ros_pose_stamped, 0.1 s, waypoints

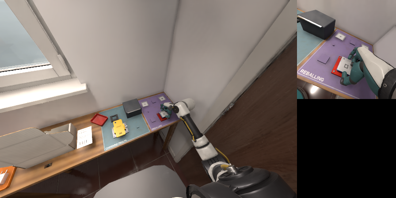R 486 -292 30, -3 29 -96, 99 10 0, 30, tips 15 16 108, 16 78 108, 6 44 70, -10 41 62, -21 40 56. Base. Camera 102 -31 647, 66 -23 -71, -32 -95 2
pose: {position: {x: 0.4862, y: -0.2924, z: 0.0298}, orientation: {x: -0.663, y: -0.734, z: -0.098, w: 0.108}}
gripper: {position: 0.0300}
thumb: {thumb_x: 0.0154, thumb_y: 0.0158, thumb_z: 0.1077}
index: {index_x: 0.0158, index_y: 0.0781, index_z: 0.1082}
middle: {middle_x: 0.0061, middle_y: 0.0436, middle_z: 0.0697}
ring: {ring_x: -0.0096, ring_y: 0.0407, ring_z: 0.0622}
little: {little_x: -0.0215, little_y: 0.0400, little_z: 0.0563}
base: {forward: 0.0000, left: 0.0000, turn_left: 0.000}

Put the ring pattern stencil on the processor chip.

pose: {position: {x: 0.4862, y: -0.2924, z: 0.0258}, orientation: {x: -0.663, y: -0.733, z: -0.100, w: 0.113}}
gripper: {position: 0.0288}
thumb: {thumb_x: 0.0154, thumb_y: 0.0170, thumb_z: 0.1068}
index: {index_x: 0.0157, index_y: 0.0772, index_z: 0.1087}
middle: {middle_x: 0.0061, middle_y: 0.0436, middle_z: 0.0696}
ring: {ring_x: -0.0097, ring_y: 0.0399, ring_z: 0.0627}
little: {little_x: -0.0213, little_y: 0.0400, little_z: 0.0563}
base: {forward: -0.0001, left: 0.0003, turn_left: 0.000}
